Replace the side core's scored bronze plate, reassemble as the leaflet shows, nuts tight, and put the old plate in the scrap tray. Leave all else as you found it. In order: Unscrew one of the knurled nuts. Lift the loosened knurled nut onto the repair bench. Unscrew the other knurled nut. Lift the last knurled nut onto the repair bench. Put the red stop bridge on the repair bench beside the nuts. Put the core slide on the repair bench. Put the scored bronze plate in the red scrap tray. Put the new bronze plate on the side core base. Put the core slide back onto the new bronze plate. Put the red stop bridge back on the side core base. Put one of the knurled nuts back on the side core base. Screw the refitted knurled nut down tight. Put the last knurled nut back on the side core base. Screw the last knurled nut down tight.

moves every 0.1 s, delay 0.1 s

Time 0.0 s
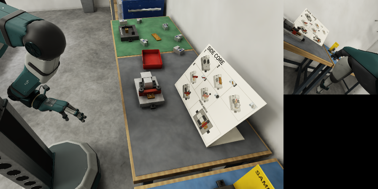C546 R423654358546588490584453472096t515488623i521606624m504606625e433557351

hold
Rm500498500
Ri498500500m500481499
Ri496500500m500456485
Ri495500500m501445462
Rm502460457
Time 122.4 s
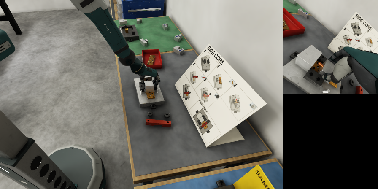C546 R506660423498600509598501517038t515520624i522572625m505573625e437532396

R498499509t505539485
R498499510
R497499511501500500500
R497498511502500500500
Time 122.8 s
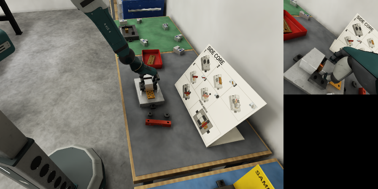C546 R505660426498599510598500517037t516520624i522572625m505573625e436532398

R498498510
hold
hold
R499499502
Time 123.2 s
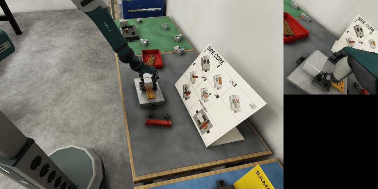C546 R505660429498599511598500517037t516520624i522572626m505573625e436533400

hold
R499500502t504530491i498482495m500490497
Rt501510498i499494499m500496499
Rt500499500i500501500m500501500
Rt500497500i501503500m500503500
Rt501496500i501505500m500505500
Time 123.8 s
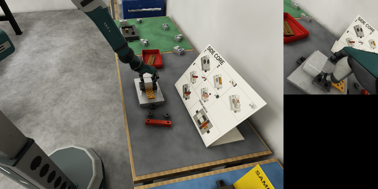C546 R505660429498599512598500517040t515518624i521573626m505574625e436533400

Rt501486499i500515499m500516499
Rt500488500i500512500m500511500
Rt499494500i499507500m500506500
R500500500
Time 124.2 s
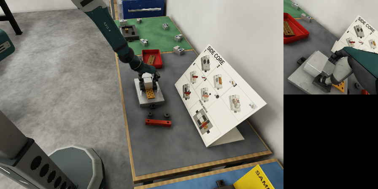C546 R505660430498599512598500517064t516507624i522586625m504586625e436533400

hold
Rt500501500i500499500
Rt500501500
hold
R500498499t500494500i500506500m500506500
R500485497t500483499i500518499m500518500
R500471491500501497500t500474495i500528493m500528494
